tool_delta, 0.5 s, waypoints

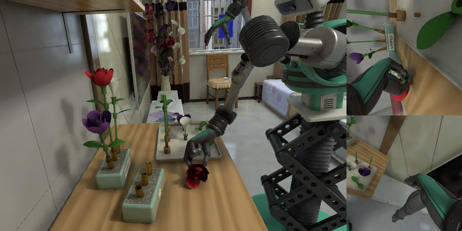R 235 57 1243, 0 100 0, -98 0 18, 96, tips 15 -12 123, 21 106 124, 4 106 125, -13 107 122, -28 104 102. L 66 438 662, -8 68 -73, 99 -5 -15, 10, tips 14 -33 124, 24 -56 125, 6 -60 125, -10 -44 56, -22 -42 51. Base. Camera 472, -2 34 94, 100 4 0

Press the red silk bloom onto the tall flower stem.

R500500500 L502501512500500500490t500493498i499503499m501503499r500500500l500500500 B500500500
